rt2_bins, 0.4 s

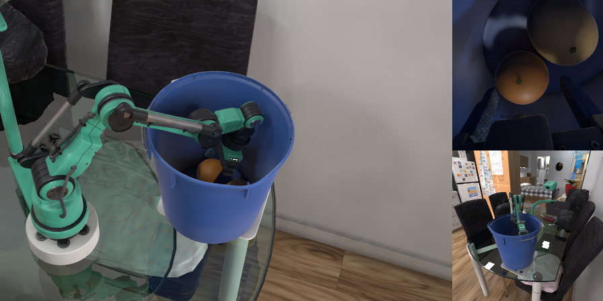R 329 -32 82, -33 11 -94, -34 -94 1, 76. Camera -155 -771 1275, 35 51 -79, 88 -48 8

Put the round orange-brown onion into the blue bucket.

0 112 108 184 131 117 126 0
